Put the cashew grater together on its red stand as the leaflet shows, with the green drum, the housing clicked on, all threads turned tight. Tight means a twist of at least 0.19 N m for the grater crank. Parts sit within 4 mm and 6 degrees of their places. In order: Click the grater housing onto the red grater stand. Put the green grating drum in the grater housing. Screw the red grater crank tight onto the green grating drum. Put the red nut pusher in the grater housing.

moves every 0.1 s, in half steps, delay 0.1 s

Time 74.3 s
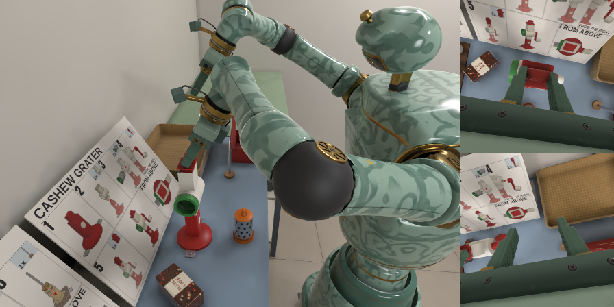C532 R475567442446584504510501600060e543544497 L473590386450587503509502600031e524551316

hold
L503500500
L503506500
L501510498
L500510500
L502510501
L503510500
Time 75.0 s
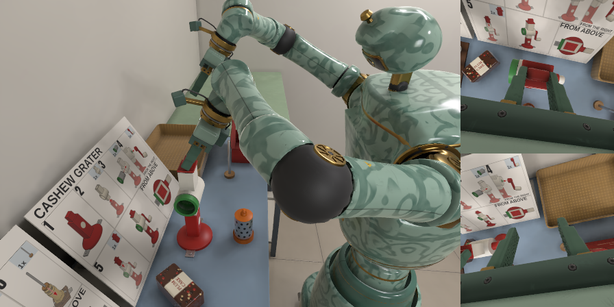C532 R475567442446584504510501600060e543544497 L473592386450586503509501600031e524552316

L501514498
L500520497
L500524497
L500528500498500496500
L502530501
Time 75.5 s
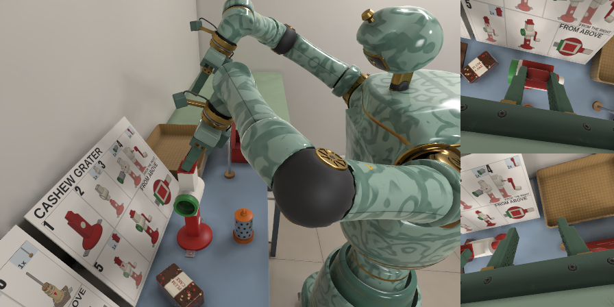C532 R475567442446584504510501600060e543544497 L473592386448586505509500600031e524553315

L500500500498500499500
hold
R500498500 L502500501498500499500
hold
hold
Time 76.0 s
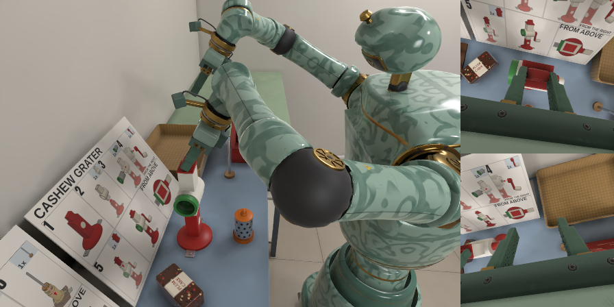C532 R475567442446584504510501600060e543544497 L473592386449586504509501600031e524553316

hold
L503500502498500496523
hold
hold
hold
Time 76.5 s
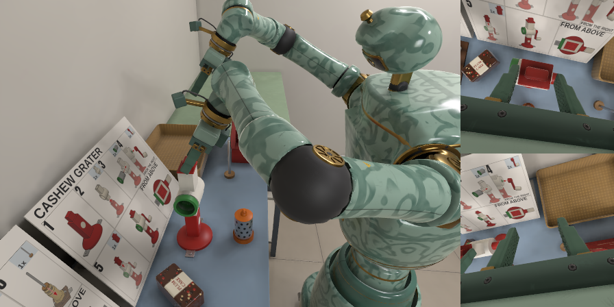C532 R475567442446584504510501600060e543544497 L473592386450587503509502600054e524552316

L508488496
L523462492
L539444477
L548442448
L547448433
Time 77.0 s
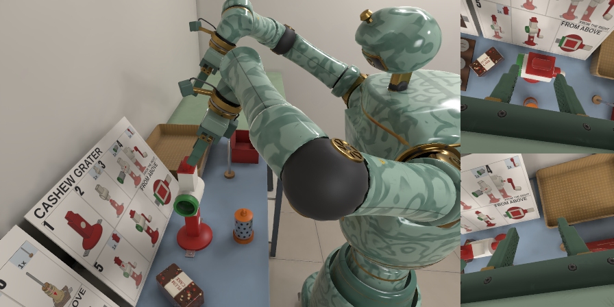C532 R475567442446584504510501600060e543544497 L481582380450587503509501600054e529547310

L540460433
L528474449
L513488475
hold
hold
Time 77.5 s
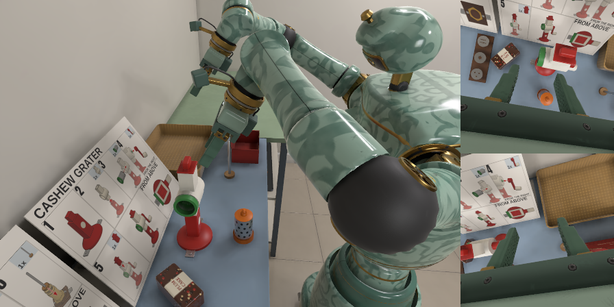C532 R475567442446584504510501600060e543544497 L487576370450587504509501600054e536546301

hold
hold
hold
L501500498
hold
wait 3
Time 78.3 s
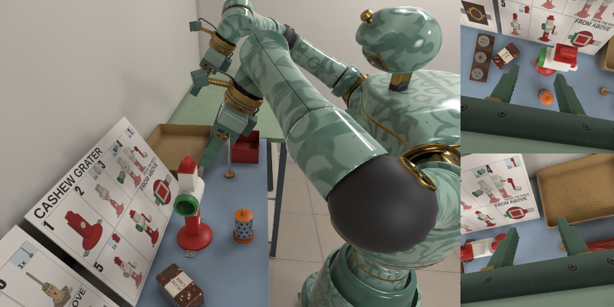C532 R475567442446584504510501600060e543544497 L487576369451587503509501600054e536546301

hold
hold
hold
hold
hold
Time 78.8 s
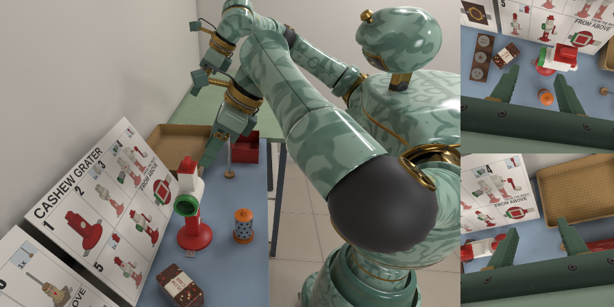C532 R475567442446584504510501600060e543544497 L487576369451587503509501600054e536546301

done
